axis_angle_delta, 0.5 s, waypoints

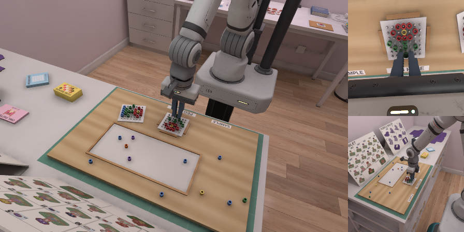R 455 -78 50, -1 0 -100, 7 -100 0, 9. Camera 944 99 528, -68 -26 -69, -43 90 8

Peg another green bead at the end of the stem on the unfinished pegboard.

position: 0.1 0.0 -0.8; rotation: 0.08 -0.33 -0.94 0.5; gripper: 0.7
